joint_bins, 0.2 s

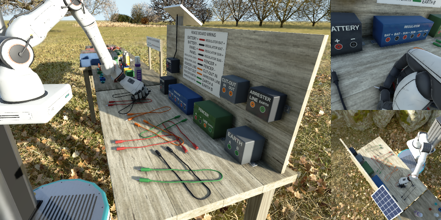R joints -56 49 106 96 -40 10, 521 465 1, 20 37 -91, 88 -48 0, 0, tips 25 52 154, 27 78 156, 9 62 93, -14 59 83, -31 58 75. Torso joints 591. Base. Camera 587 -822 495, 7 91 -42, 100 -8 0

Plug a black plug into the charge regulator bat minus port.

127 122 129 144 124 120 0 128 129 128 128 127 128 128 128 127 128 128 126 128 128 128 128 128 128 128
